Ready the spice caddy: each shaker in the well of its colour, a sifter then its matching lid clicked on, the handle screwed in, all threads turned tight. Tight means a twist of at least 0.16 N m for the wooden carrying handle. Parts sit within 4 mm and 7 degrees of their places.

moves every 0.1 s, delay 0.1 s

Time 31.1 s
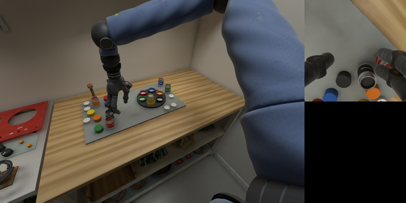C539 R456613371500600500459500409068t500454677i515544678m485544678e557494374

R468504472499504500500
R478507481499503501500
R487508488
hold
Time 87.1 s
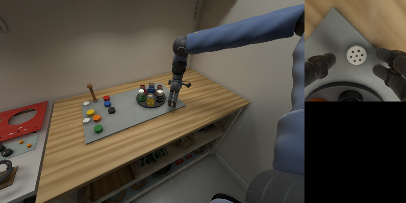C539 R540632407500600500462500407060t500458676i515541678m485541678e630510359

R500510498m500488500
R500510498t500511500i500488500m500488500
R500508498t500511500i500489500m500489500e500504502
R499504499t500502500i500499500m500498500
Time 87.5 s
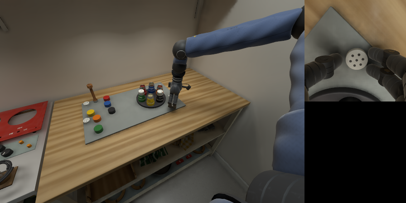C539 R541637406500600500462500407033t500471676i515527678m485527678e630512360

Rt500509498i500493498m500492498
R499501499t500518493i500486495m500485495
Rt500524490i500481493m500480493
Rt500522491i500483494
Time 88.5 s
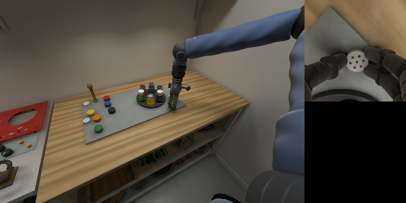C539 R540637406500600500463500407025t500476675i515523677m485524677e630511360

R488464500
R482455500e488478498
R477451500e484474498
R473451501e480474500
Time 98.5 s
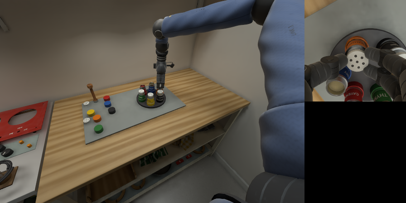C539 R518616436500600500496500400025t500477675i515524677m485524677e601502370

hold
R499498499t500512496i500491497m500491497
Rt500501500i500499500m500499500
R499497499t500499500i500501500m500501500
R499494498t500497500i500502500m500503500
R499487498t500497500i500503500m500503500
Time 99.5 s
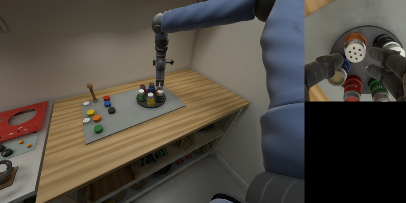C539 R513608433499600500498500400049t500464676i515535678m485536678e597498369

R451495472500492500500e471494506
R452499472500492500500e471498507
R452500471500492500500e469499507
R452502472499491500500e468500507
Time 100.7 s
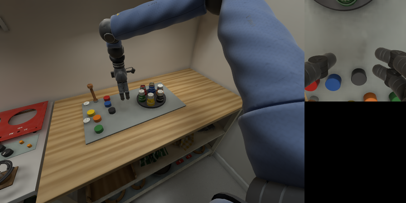C539 R454613400501600500533500406060t500458676i515541678m485541678e553495374

R453508472500492501500e459508501
R452509472500492501500e456509499
R452509472500492500500e454508497
R453510472500492500500e455509496
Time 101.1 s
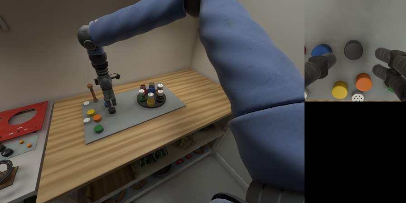C539 R435618389500600500544500410060t500458676i515541678m485541678e535497373

R453510472500492501500e456510495
R453510472500491501500
R454510473500492501500
R461514477500493501500
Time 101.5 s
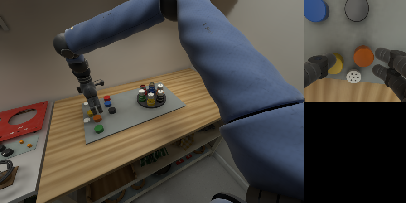C539 R415623377501600500555500416060t500458676i515541678m485541678e516501370

R469518481500494501500
R481518488500496501500
R492514494
R498508498
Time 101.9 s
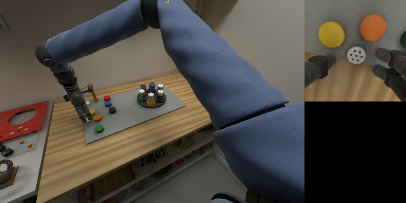C539 R405630371500600500561500421060t500458676i515541678m485541678e508506369

R500502498501499500500
hold
R499499498500500500500
R499500499t500504500i500496500m500496500
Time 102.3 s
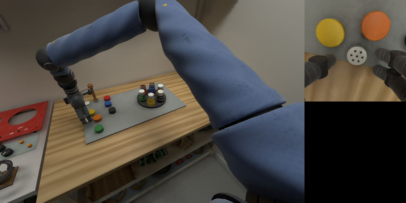C539 R404631371500600500561500421060t500458676i515541678m485541678e507507369

R500504500t500511500i500488500m500489500
R500507499t500511500m500489500
R499510499t500511500i500488500m500489500e496506501
R499510499t500511500i500489500m500489500
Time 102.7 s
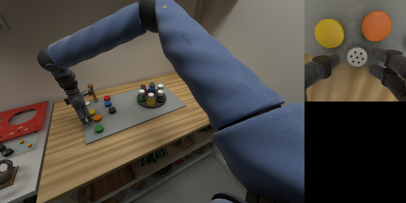C539 R404634371500600500561500421038t500469676i515530678m485530678e507508369

R499508499t500503500i500498500m500498500
R500505498t500510497i500492498m500492498
Rt500503499i500497499m500498499
Rt500512496i500490497m500490497
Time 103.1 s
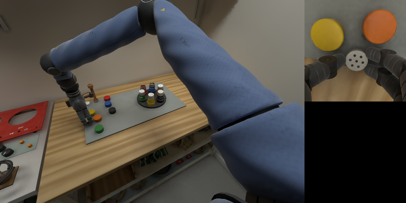C539 R404637371500600500561500421027t500474676i515524677m485525677e506510370

Rt500521492i500484495m500484495
Rt500524491i500482494m500482495
hold
Rt500523491
Rm500483494
hold
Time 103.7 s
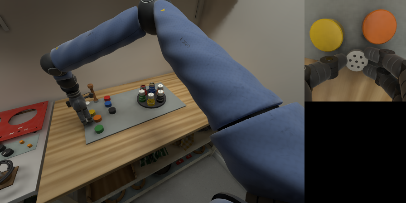C539 R404637371500600500561500421025t500476675i515523677m485523677e506510370

R500498499
R500490499
R500479499
R503464502500499500500
R509456507500498500500
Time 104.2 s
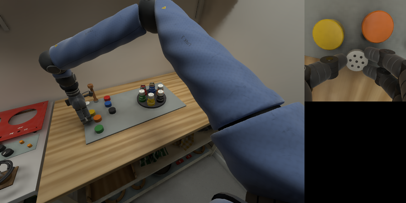C539 R405632371500600500561500421025t500476675i515523677m485523677e508505368

R522461517500498500500
R533473526500497500500e531481502
R540485532
R542491533500498499500
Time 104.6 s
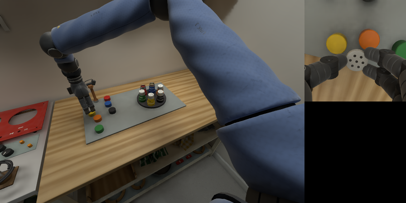C539 R415618380499600500564501423025t500476675i515523677m485523677e522496369

R542495533500497499500
R542494533
R543494533500498500500e534496504
R543494533500498500500
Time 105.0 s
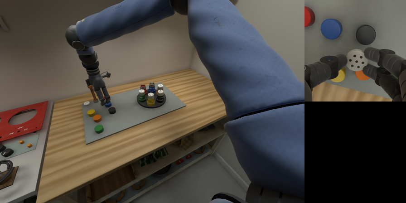C539 R433615394500600500566500425025t500476675i515523677m485523677e537494372

R543494534501497499500
R542494533501497499500
R541494533
R542494533500498499500e527498501
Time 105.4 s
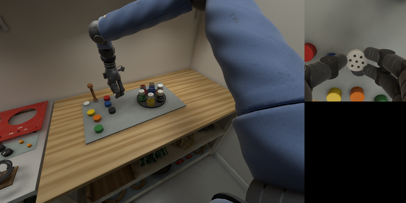C539 R451613408500600500569500428025t500476675i515523677m485523677e551492373

R542494533500497499500e525498500
R543494533e525498499
R542495533501498500500e523500499
R541494533501498500500
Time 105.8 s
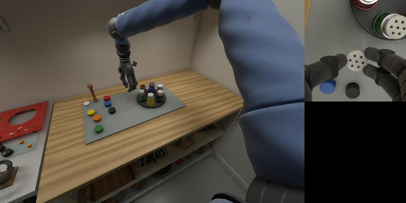C539 R469611423500600499572500430025t500476675i515523677m485523677e562491372

R537496529501498499500
R531498524500498499500e516510504
R521503516e514518508
R513506510e510518508
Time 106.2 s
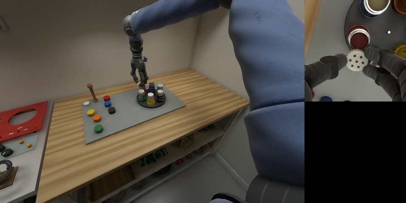C539 R483610435500600499574500432025t500476675i515523677m485523677e570494373

R505504503
hold
R499498498501500500500
hold
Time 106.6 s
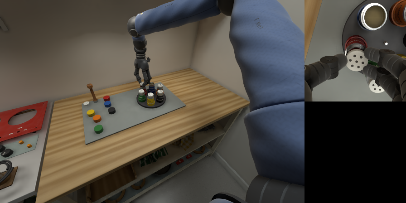C539 R485612437500600499574500433025t500476675i515523677m485523677e571496374

hold
R499501499
R499504499
R499506499
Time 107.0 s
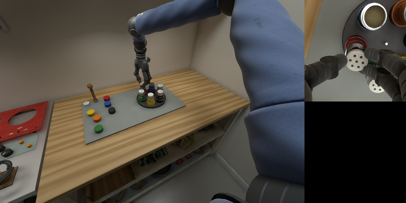C539 R485613437500600500574500433025t500476675i515523677m485523677e571496374

R499506499
R500506499
R500506498
R500507498
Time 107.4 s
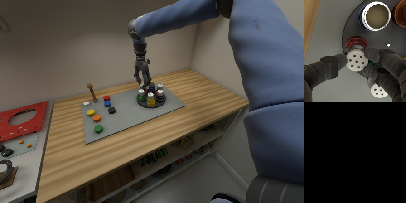C539 R485616437500600500574500433024t500476675i515523677m485523677e571498375

R499509499
R500509499
hold
R500503499
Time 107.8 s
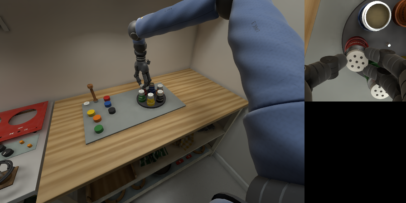C539 R485616438500600500574500433024t500476675i515523677m485523677e571499376

R500499499
R500499499
hold
R499499498
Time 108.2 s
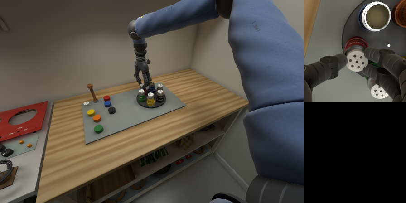C539 R485616437500600500574500433024t500476675i515523677m485523677e571498375

hold
Rt500517494i500486496m500487496
Rt500506498i500495499m500495499
R500498499t500499500i500501500m500501500
R500497499t500498500i500502500m500502500
R499495499t500497500i500503500m500503500
R498487498t500496500i500504500m500504500
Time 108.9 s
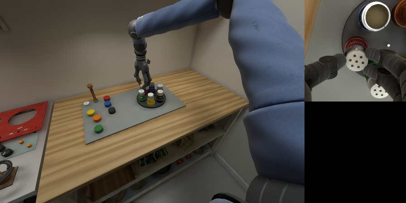C539 R485616437500600500574500433029t500473676i515525678m485526677e571498375

R495480495t500487500i500513500m500513500
R482481486500499500500t500486500i500515500m500514500
R467488476500497500500i500512500e479494499
R457498470500497499500e472498501
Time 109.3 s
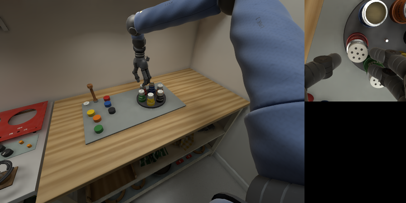C539 R479609432500600500575500434057t500460676i515539678m485539678e568494373

R454505469500497500500e470502503
R455510469500496500500
R456510468500496500500t500499500
R456509468500497500500
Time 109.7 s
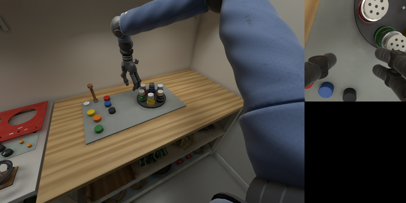C539 R463612421500600500578500437060t500458676i515541678m485541678e555495374

R456509468500497501500
R455509468500496501500
R456509469500496500500e464507499
R455508468500497500500e462507498
